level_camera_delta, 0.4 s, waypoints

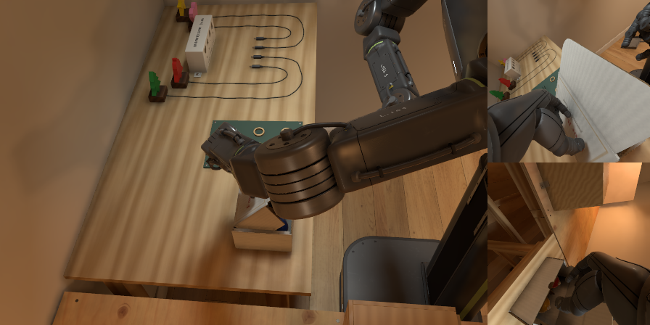R 126 814 599, -58 74 32, -38 10 -92, 16, tips 13 19 104, 13 60 105, 5 36 63, -9 33 55, -18 32 50. L -56 816 579, 8 96 -27, -12 -26 -96, 25, tips 13 -13 105, 12 -65 105, 5 -36 62, -8 -34 56, -18 -33 51. Base. Camera 983, -8 78 62, 100 10 0

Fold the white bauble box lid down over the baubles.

R500500500500500500499t500501500i500500500m500500500r500500499l501500499 L503504499500500500501t500500500i500498500m501500500r500500500l500500500 B500500500
